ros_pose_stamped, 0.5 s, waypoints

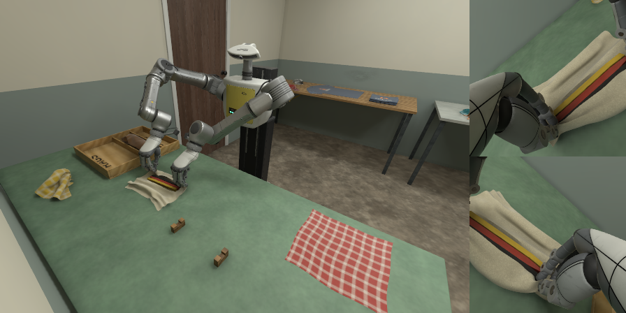R 752 -32 858, 1 0 -100, 99 16 1, 0, tips 18 47 132, 26 60 135, 5 59 135, -11 53 132. L 738 153 858, 0 0 -100, -100 0 0, 0, tips 18 -44 133, 23 -60 136, 7 -59 135, -12 -53 132. Base. Camera 1196 766 1410, -70 -52 -50, -61 79 3
right_pose: {position: {x: 0.7523, y: -0.0324, z: 0.8579}, orientation: {x: 0.647, y: 0.763, z: 0.002, w: 0.002}}
right_gripper: {position: 0.0000}
right_thumb: {thumb_x: 0.0182, thumb_y: 0.0474, thumb_z: 0.1319}
right_index: {index_x: 0.0257, index_y: 0.0595, index_z: 0.1354}
right_middle: {middle_x: 0.0054, middle_y: 0.0587, middle_z: 0.1347}
right_ring: {ring_x: -0.0112, ring_y: 0.0534, ring_z: 0.1316}
left_pose: {position: {x: 0.7375, y: 0.1531, z: 0.8582}, orientation: {x: -0.706, y: 0.708, z: -0.001, w: 0.001}}
left_gripper: {position: 0.0000}
left_thumb: {thumb_x: 0.0177, thumb_y: -0.0445, thumb_z: 0.1329}
left_index: {index_x: 0.0234, index_y: -0.0599, index_z: 0.1356}
left_middle: {middle_x: 0.0069, middle_y: -0.0587, middle_z: 0.1354}
left_ring: {ring_x: -0.0115, ring_y: -0.0533, ring_z: 0.1315}
base: {forward: 0.0000, left: 0.0000, turn_left: 0.000}

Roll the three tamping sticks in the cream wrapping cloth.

right_pose: {position: {x: 0.7695, y: -0.0336, z: 0.8584}, orientation: {x: 0.647, y: 0.763, z: 0.002, w: 0.002}}
right_thumb: {thumb_x: 0.0201, thumb_y: 0.0705, thumb_z: 0.1210}
right_index: {index_x: 0.0214, index_y: 0.0426, index_z: 0.1282}
right_middle: {middle_x: 0.0055, middle_y: 0.0503, middle_z: 0.1306}
right_ring: {ring_x: -0.0112, ring_y: 0.0542, ring_z: 0.1316}
left_pose: {position: {x: 0.7499, y: 0.1557, z: 0.8590}, orientation: {x: -0.706, y: 0.708, z: -0.001, w: 0.001}}
left_thumb: {thumb_x: 0.0207, thumb_y: -0.0707, thumb_z: 0.1206}
left_index: {index_x: 0.0220, index_y: -0.0424, index_z: 0.1282}
left_middle: {middle_x: 0.0060, middle_y: -0.0487, middle_z: 0.1304}
left_ring: {ring_x: -0.0115, ring_y: -0.0532, ring_z: 0.1316}
base: {forward: -0.0001, left: 0.0001, turn_left: 0.000}
